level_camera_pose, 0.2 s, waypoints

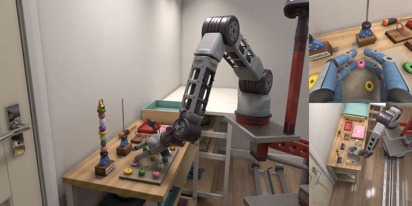R -64 421 911, -68 54 50, 59 1 80, 14, tips 18 -15 147, 18 16 147, -18 19 148, -18 -18 148. Base. Camera 1243, 0 24 97, 100 1 0
R484605478432554550559501580014t500500500i500500500m500500500r500500500 B500500500

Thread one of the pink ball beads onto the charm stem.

R484605478432555549559501581009t500503499i500497499m500497499r500503498
